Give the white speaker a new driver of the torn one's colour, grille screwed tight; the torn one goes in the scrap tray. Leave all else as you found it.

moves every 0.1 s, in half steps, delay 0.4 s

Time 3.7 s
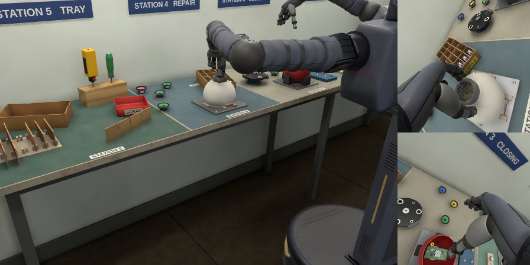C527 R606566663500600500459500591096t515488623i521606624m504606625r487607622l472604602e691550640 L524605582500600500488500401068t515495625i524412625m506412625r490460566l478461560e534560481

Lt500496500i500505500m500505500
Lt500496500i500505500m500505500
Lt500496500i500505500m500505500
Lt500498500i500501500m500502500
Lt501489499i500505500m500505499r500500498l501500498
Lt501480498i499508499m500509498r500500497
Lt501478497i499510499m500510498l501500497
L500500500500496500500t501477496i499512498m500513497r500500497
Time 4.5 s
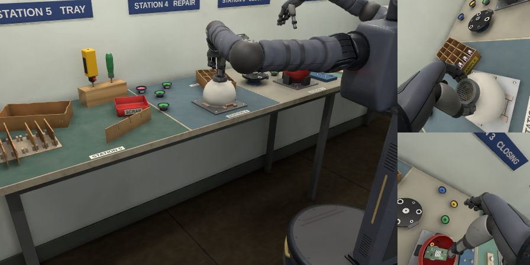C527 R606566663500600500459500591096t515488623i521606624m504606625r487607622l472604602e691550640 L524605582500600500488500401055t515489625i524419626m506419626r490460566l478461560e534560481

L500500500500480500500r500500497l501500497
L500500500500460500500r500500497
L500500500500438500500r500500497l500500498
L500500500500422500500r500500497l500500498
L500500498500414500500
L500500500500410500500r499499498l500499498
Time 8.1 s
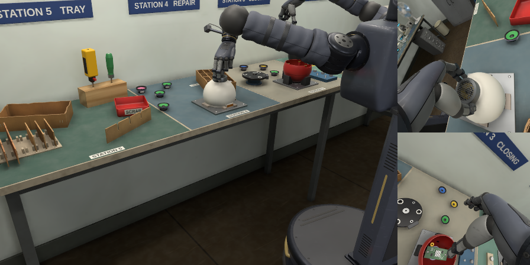C527 R606566663500600500459500591096t515488623i521606624m504606625r487607622l472604602e691550640 L524604582500600500534500594058t516490624i524417625m506416626r490457556l478458551e530543529

L500500500500542500500r500502504e499492482
L500500500500570500500l501501504
L500498498502594500500l500500502
L500498498502606500500r500500502l500500501e492516425
L500500498500610500500r500499501
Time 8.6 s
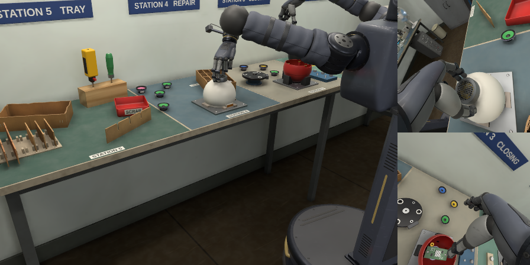C527 R606566663500600500459500591096t515488623i521606624m504606625r487607622l472604602e691550640 L524605582500600500543500590065t515493624i524413625m506413626r490459561l478460556e530543528

L502500500500610500500r500499501
L502500500500610500500e500578398
L500500500500610500500
L498500498500608500500
L498500498502606500500
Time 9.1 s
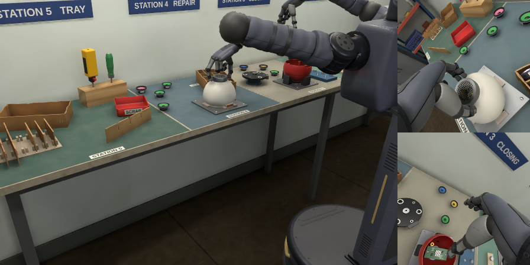C527 R606566663500600500459500591096t515488623i521606624m504606625r487607622l472604602e691550640 L524605582501600500598499521065t515493624i524413625m506413626r490460565l479461559e529546512

L500500498502602500500
L500500500500598500500
L498500500500596500500
L498500500500596498500
L500500500500596498500
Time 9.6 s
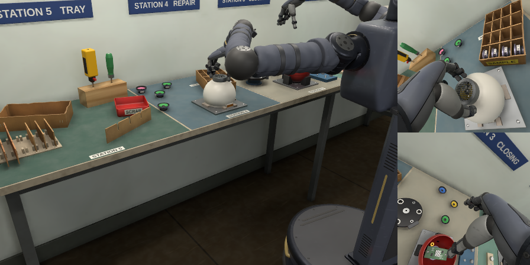C527 R606566663500600500459500591096t515488623i521606624m504606625r487607622l472604602e691550640 L524605582500600500570500428065t515493624i524413625m506413626r490460566l479461559e532566486

L500500500502596500500
L500500500502600500500
L500500500500600500500t500496500i499505500m500504500
L500498502500582500500t500495500m500505500
L500498502500558498500t500495500i500505500m500505500e488466549
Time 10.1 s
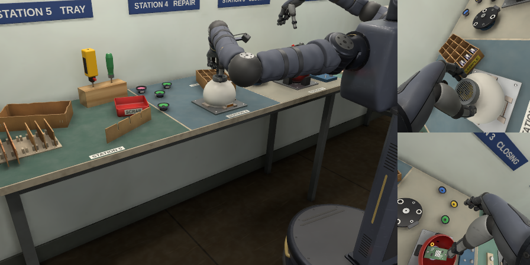C527 R606566663500600500459500591096t515488623i521606624m504606625r487607622l472604602e691550640 L524605582500600499487499401065t515493624i524413625m506413626r490460566l479461559e534570481

L502498500500532500500t500495500i500505500m500505500
Lt500501500i500505500m500506500
Lt500501500i500501500m500506500
L500500500500496500500t500496500i500501500m500502499
L500502498500480500500t501488499i500504499m500503498r500500498l500500499
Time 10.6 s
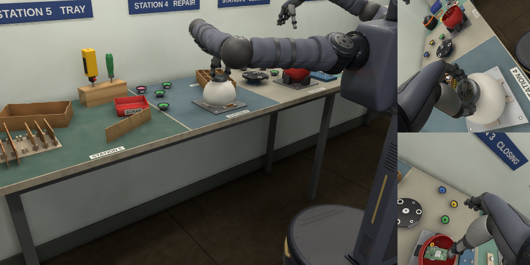C527 R606566663500600500459500591096t515488623i521606624m504606625r487607622l472604602e691550640 L524605582500600500425500434056t515490624i524418625m506418626r490460566l479461559e529561494

L500502498500458500500t501481498i499507499m500506498r500500497l501500497
L500500498500430500500t502481498i499508499m500508498
L500500498500408500500t503481498i499509499m500509498r500500497l501500497
L500500500500400500500i499510499m500510498r500500497
L502500500500402500500l500500498
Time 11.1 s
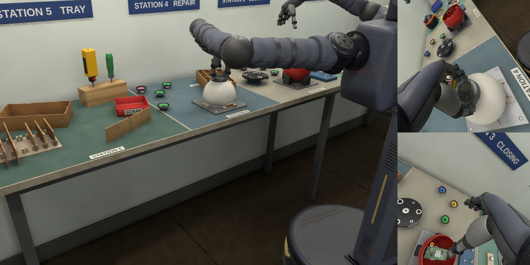C527 R606566663500600500459500591096t515488623i521606624m504606625r487607622l472604602e691550640 L524605582500600500430500428053t514489624i524420625m506421625r490460565l479461559e529561494

L502500498500404500500r500500497l500500498e514524477
L502500498500406500500
L502500500500406502500r500499497l500499498
L502500500500402502500
L502500500500400500500
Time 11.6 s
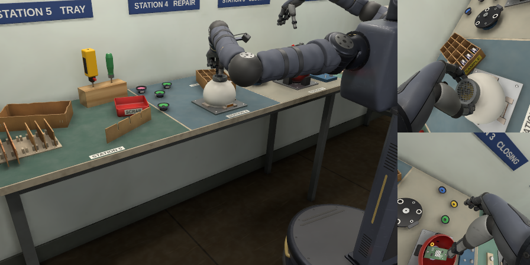C527 R606566663500600500459500591096t515488623i521606624m504606625r487607622l472604602e691550640 L524605582500600500507500400052t514488624i524420625m506421625r491460560l479461555e534569481

L502500500498396500500t504482498r499499499l500499499
L502500500498392500500e475432594
L504500502498390502500
L502498502498390502500r500498499l500499499
L502500502498392500500
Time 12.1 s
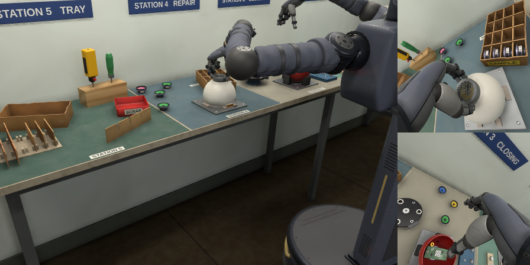C527 R606566663500600500459500591096t515488623i521606624m504606625r487607622l472604602e691550640 L524605582501600501583500444052t514488624i524420625m506421625r491459557l479459552e532566485

L502500502498392500500e503464596
L502500502498390500500e509464589
L502498502498396500500e514458573
L502498502498418500500e514466553
L502498502498442500500t502487499i499507500m500507499
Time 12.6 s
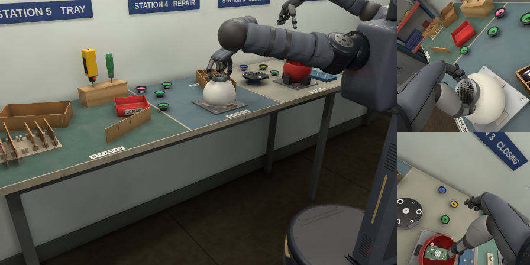C527 R606566663500600500459500591096t515488623i521606624m504606625r487607622l472604602e691550640 L524605581500600501591499541052t515488624i524420625m506421625r490457556l478458551e528551511

L500500502498466498500t500496500i500502500m500502500e506488521
L500500502500482498500t500501500i500499500m500499500
Lt500502500i500498500m500498500
L502500502500498500500t501503500i500497500m500497500
Lt501505500i500496500m500496500
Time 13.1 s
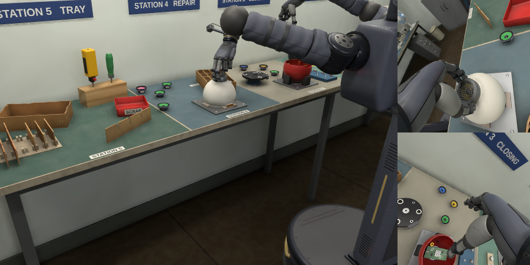C527 R606566663500600500459500591096t515488623i521606624m504606625r487607622l472604602e691550640 L524604581500600500539500592053t515488624i524420625m506420625r490457556l478458551e530544527

Lt500503500i500496500m500495500r500501502l500500503
Lt500502500m500497500r500502506l501502505
L500500500500504500500r500502504l501503506
L500500500500522500500r500503504l500501503
L500498498500546500500r500502503l500500502
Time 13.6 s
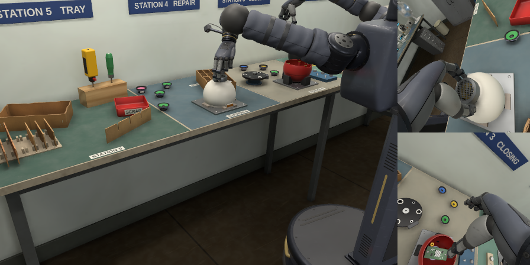C527 R606566663500600500459500591096t515488623i521606624m504606625r487607622l472604602e691550640 L524604582500600500534500594062t515492624i524415625m506415625r490457556l478458551e531542529

L500498498500576500500r500501503l500500502
L500500498500598500500e492506441
L500500500500608500500r500500502
L500500500500610500500t500499500r500499502l500500501
L502500500500610500500
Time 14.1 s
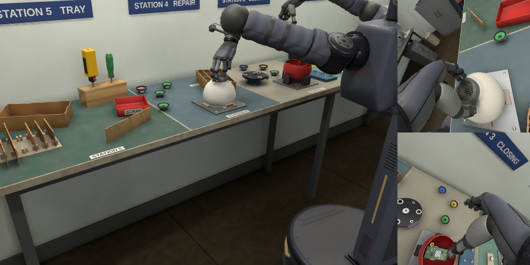C527 R606566663500600500459500591096t515488623i521606624m504606625r487607622l472604602e691550640 L524604582500600500556500583065t515494624i524413625m506413625r490461563l478460557e530542526

L502500498500610500500e502578394
L500500498500608500500l501501501
L498500498500608500500
L498500498500606500500
L498502498500602500500
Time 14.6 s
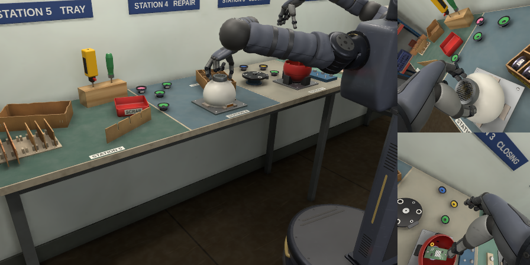C527 R606566663500600500459500591096t515488623i521606624m504606625r487607622l472604602e691550640 L524604582500600500600500496065t515493624i524413625m506413625r490460566l478460559e528550505

L500500500502598498500
L500500500502596498500
L498500500500594498500
L498500500500594498500
L500500502502598500500
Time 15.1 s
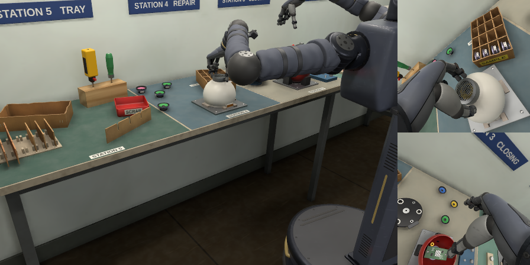C527 R606566663500600500459500591096t515488623i521606624m504606625r487607622l472604602e691550640 L524604582499600499552499414064t515493624i524413625m506413625r490460566l479461560e533569482

L500500500502602500500
L500500500500598500500t500495500i500505500m500505500
L502498502500578500500
L502498502500552500500t500495500i500505500m500505500
L500498500502526500500t500501500i500505500m500505500
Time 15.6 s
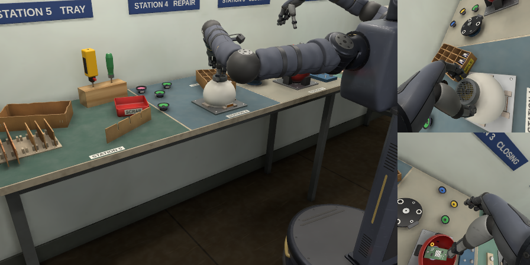C527 R606566663500600500459500591096t515488623i521606624m504606625r487607622l472604602e691550640 L524604582500600500465500406064t515493624i524413625m506413625r490460566l479461560e533568483

Lt500501500i500505500m500505500
Lt500499500i500501500m500501500
L500500498498494500500t500492500i499503500m500503499r500500499l500500499
L500500498498476500500t501485499i499506499m500506498r500500497l500500497
L500500500500452500500t501482498i499509499m500509498l501500497
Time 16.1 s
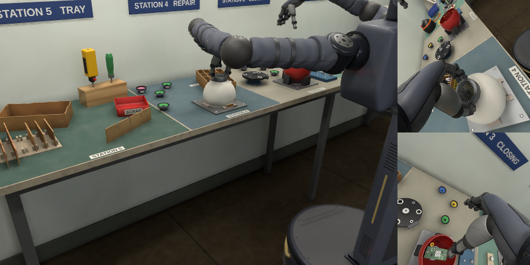C527 R606566663500600500459500591096t515488623i521606624m504606625r487607622l472604602e691550640 L524604582500600501423501436056t515490624i524419625m506419626r490460566l479461560e529561495

L500500498500424500500t502483498r500500497
L500500498500406500500t502482498i499510499m500510498r500500497l501499497
L500500500500402500500
L502500498500404500500r500500497l500500498e519530465
L502500498500404502500m499510498r500500497l500500498
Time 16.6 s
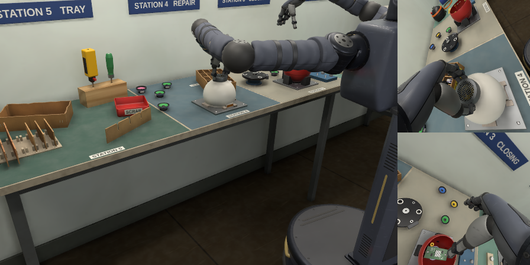C527 R606566663500600500459500591096t515488623i521606624m504606625r487607622l472604602e691550640 L524604582500600500442500418053t514488624i524420625m506421625r490460563l479461557e530563491

L502500500500404500500
L502500500500404500500
L502500500498402500500t504482498r499499498l500499498
L502500500498400500500
Re500498500 L502500500498396500500e474444578
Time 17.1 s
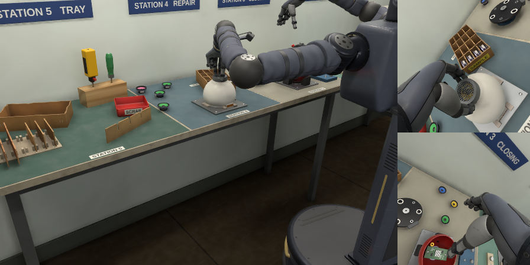C527 R606566663500600500459500591096t515488623i521606624m504606625r487607622l472604602e691550640 L524604582500600500528500404052t514488624i524420625m506421625r491460559l479460554e535570480

L502500500498392502500r500498499l500499499
L502500500498390502500
L502500502498390500500
L502500502496390500500e496456606
L502500502496390500500e503462596
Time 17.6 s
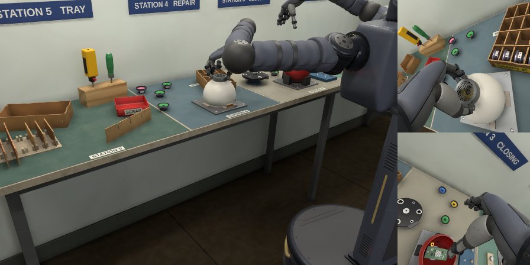C527 R606566663500600500459500591096t515488623i521606624m504606625r487607622l472604602e691550640 L524604582501600501594499466052t514488624i523420625m506421625r490459557l479459552e530563491

L502500502498392500500e511458587
L502500502498400500500e515456567
L502498502498422498500e514466549
L502500502498448498500t502489499i500506499m500506499
L502500502498470500500t500498500i500501500m500501500e507488519
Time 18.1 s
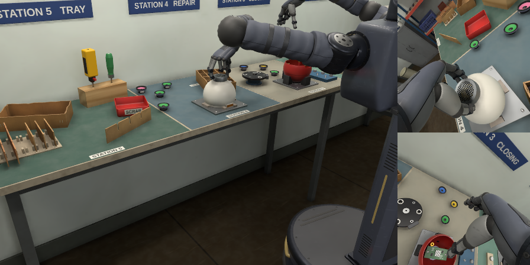C527 R606566663500600500459500591096t515488623i521606624m504606625r487607622l472604602e691550640 L524604581500600501578499562052t514488624i523420625m506421625r490458556l478459551e528550517

L502500502500484500500t500501500i500499500m500499500
Lt500503500i500498500m500498500
Lt500504500i500497500m500497500
L500500500498500498500t500505500i500496500m500495500r500501501l500501501
Lt501503500i500496500m500495500r500503503l501502503
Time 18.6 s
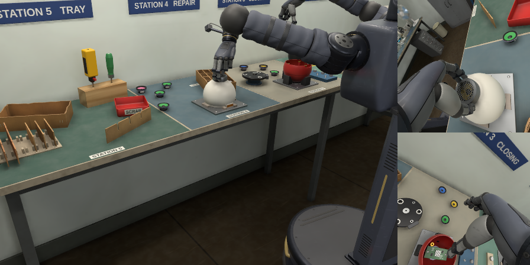C527 R606566663500600500459500591096t515488623i521606624m504606625r487607622l472604602e691550640 L524604581499600500536500593054t514489624i524419625m506420626r490458556l478459551e530543528

Lt501501500i500498500m500497500r500501506l501502505
L502498500500508500500r500501505l500501503
L502498500500526500500l500500502
L500500500500552500500r500500502l500500502
L500500500500582500500r500500502
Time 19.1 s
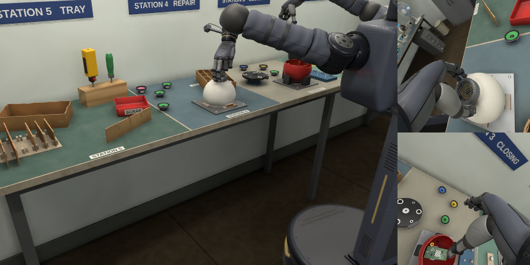C527 R606566663500600500459500591096t515488623i521606624m504606625r487607622l472604602e691550640 L524604582500600500534500594065t514493625i524414625m506413626r490460558l479460553e531542529

L500500498502600500500r500500502e493506437
L500498498502606500500r500500502l500500502
L500500498500608500500r500500502
L502502500500610500500
L502500500500610500500l501500501e502584394
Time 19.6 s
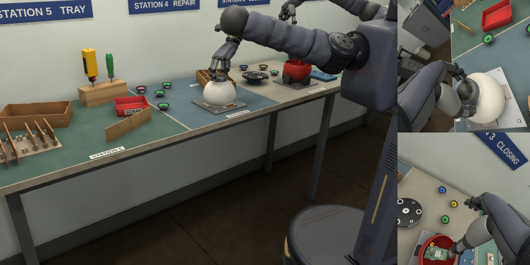C527 R606566663500600500459500591096t515488623i521606624m504606625r487607622l472604602e691550640 L524604582500600500574500568065t515493624i524414625m506413625r490460564l478461557e530543524

L500498498500608500500
L498500496500606500500
L498500498500604500500
L498502500502600500500
L500502500502598498500
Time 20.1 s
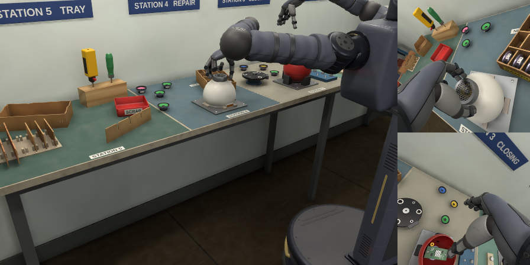C527 R606566663500600500459500591096t515488623i521606624m504606625r487607622l472604602e691550640 L524604582501600500596499473065t515493624i524414625m506413625r490460566l479461559e529555499

L500500500500596498500e509522485
L498500500500594500500
L498498500502594500500
L500500500500598498500
L500500500500602500500
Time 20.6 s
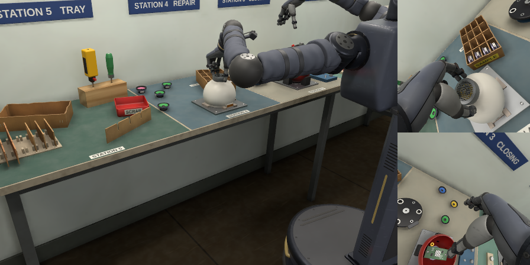C527 R606566663500600500459500591096t515488623i521606624m504606625r487607622l472604602e691550640 L524604581500600499534499406065t515493624i524414625m506413625r490460566l479461559e534570480

L500498502502594500500t500495500i500505500m501505500
L502498502502572500500
L502500500500546500500i500505500m500505500
L502500500500522500500t500501500i500505500m500505500
L500500500i500505500m500505500
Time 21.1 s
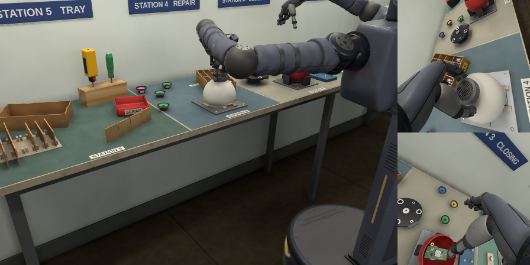C527 R606566663500600500459500591096t515488623i521606624m504606625r487607622l472604602e691550640 L524604581500600500447500415065t515493624i524414625m506413625r490460566l479461559e531566487

Li499500500m500501500
L500500498500490500500t500493500i499502500m500503499
L500500498500472500500t501486499i499506499m500506498r500500497l500500498
L498500498500448500500t502481498i500509499m500508498
L500500498498422500500t502483498r500500497l501500497
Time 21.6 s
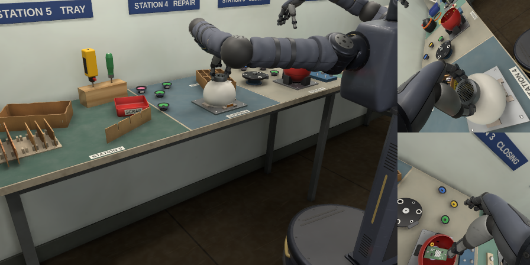C527 R606566663500600500459500591096t515488623i521606624m504606625r487607622l472604602e691550640 L524604582500600500424500434056t515491625i524420625m506420626r490460566l479461559e529560495

L500498500500406500500t502482498i499510499m500510498r500500497
L500498500500402500500t502483498r500500497l501499498
L500500498500404500500r500500497l500500498
L502500498500406500500r500500497l500500498
L502498500500406502500
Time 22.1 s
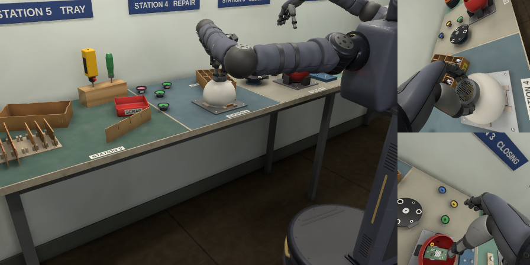C527 R606566663500600500459500591096t515488623i521606624m504606625r487607622l472604602e691550640 L524604582500600499462499408053t514488624i524420625m507420625r490460563l479461557e531565487

L502500500500404500500t503483498r500499498l500499498
L502500500500402500500
L502498500498398500500
Re500498500 L502498500498396500500i499510499m499510498r499499499l500499499e474444582
L502498500498396500500
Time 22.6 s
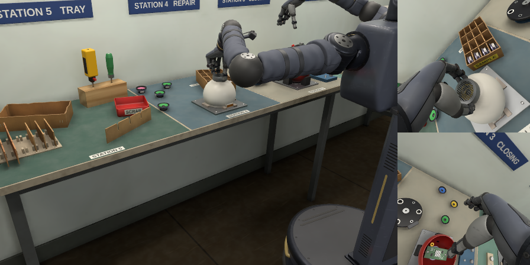C527 R606566663500600500459500591096t515488623i521606624m504606625r487607622l472604602e691550640 L524604582500600500548500412052t514488624i524420625m507420625r491460559l479460554e534570480

L502496498498398502500
L504496500496418502500r500499499l500499499
L502494500496442500500
L502496500498468500500
L502498500498488500500
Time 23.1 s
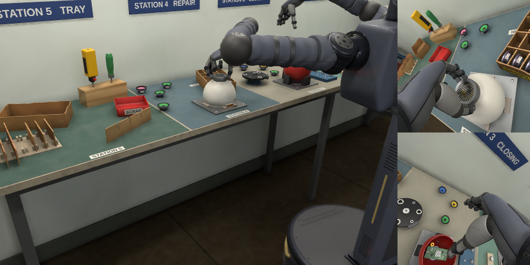C527 R606566663500600500459500591096t515488623i521606624m504606625r487607622l472604602e691550640 L524604582501600501599500487052t515488624i524421625m506421625r490459557l478459552e529559496

hold
hold
L500492500e502490500
L500484500
L502472500
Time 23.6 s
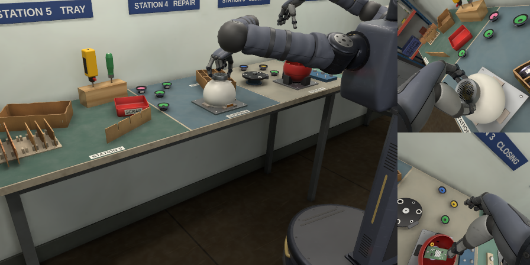C527 R606566663500600500459500591096t515488623i521606624m504606625r487607622l472604602e691550640 L524603582500600500597500524052t516488624i524421625m506421625r490458556l478458551e527552510

L502464498
L500468498t500482498r500499499
L500478500
hold
hold
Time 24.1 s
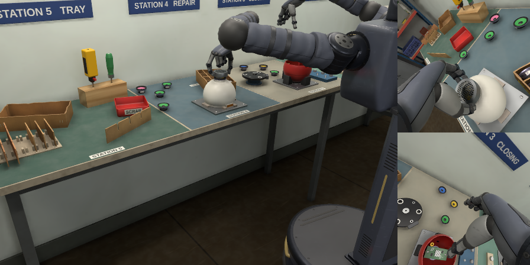C527 R606566663500600500459500591096t515488623i521606624m504606625r487607622l472604602e691550640 L524599582500600500597500524052t516488624i524421625m506421625r490458556l478458551e528551510

hold
B502500504
B507500515
L500500500 B514500532
R496502502 L496502500 B521501548
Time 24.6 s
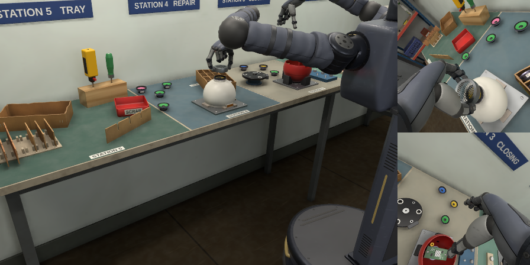C527 R606566663500600500459500591096t515488623i521606624m504606625r487607622l472604602e691550640 L524595582500600500597500524052t515488625i524421625m506421625r490457556l478458551e528549510

R492502499 B526501560
L496502498 B530502566
B531502569
B530502567
Lt499482498i498510499m501509499 B527502560
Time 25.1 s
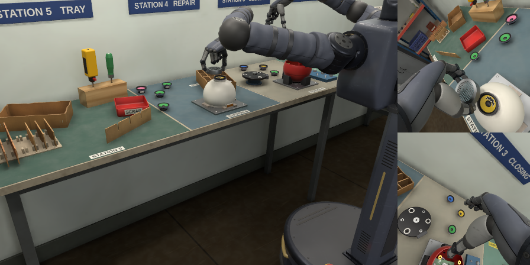C527 R589566662500600500449500586096t515488623i521606624m504606625r487607622l472604602e679550647 L515595572500600500594500535052t515488625i524421625m506421625r490457556l478458551e527549503

B523501550
B517501536
B509500521
R506498502 L504496502
R508498503 L504496502
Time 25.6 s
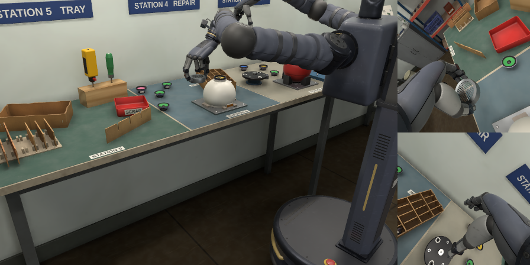C527 R548566651500600500430500571096t515488623i521606624m504606625r487607622l472604602e639550659 L500595546500600500583500556052t514488625i524421625m506421626r490457556l478458551e528550482

L504498502t502482498m500509498
hold
hold
hold
hold
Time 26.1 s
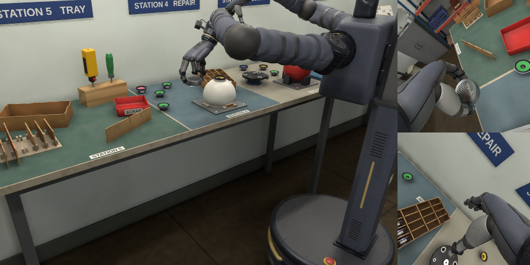C527 R541566648500600500426500568096t515488623i521606624m504606625r487607622l472604602e627550661 L498595541500600500580500561052t513488624i523421625m507421626r490457556l478458551e530550477

L502510500500508500500
L500524500500518500500
L496546498500524500500
L496564496500530500500
L496580496500532500500
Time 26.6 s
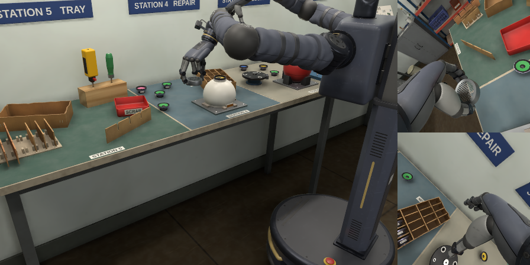C527 R541566648500600500426500568096t515488623i521606624m504606625r487607622l472604602e628550661 L497595541500600500580500560052t514488625i523421625m506421626r490457556l478458551e529549477

L496590496500532500500
L496588496502532500500
L496578496502530500500
L496560498500522500500
L498542498500512500500t503482498
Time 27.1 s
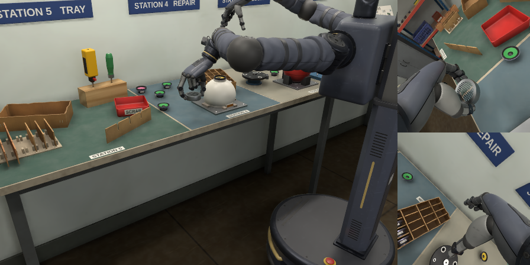C527 R541566648500600500426500568096t515488623i521606624m504606625r487607622l472604602e628550661 L496612540500600499593500538052t514488625i523421625m506421626r490457556l478458551e532556471

L500530498
L500522498t502486498i499507499m500507498
L500510500t499495500i500502500m500502500
Lt499501500i500499500m500499500
L500500500t499502500i500498500m500497500
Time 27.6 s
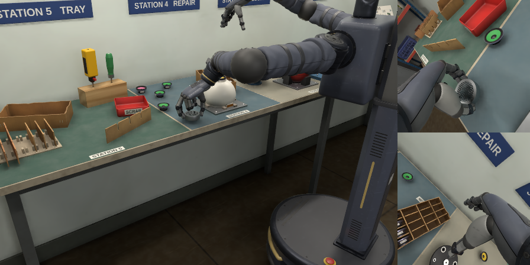C527 R541566648500600500426500568096t515488623i521606624m504606625r487607622l472604602e628550661 L496629540500600499598500518052t515489625i523421625m506421626r490457556l478458551e534563466

Lt499503500i500497500m500496500
Lt499504500i500496500m500496500
Lt500504500i500494500m500494500r500501504l501502503
Lt501501500r500501503l500501503
Lr500502507l501502505
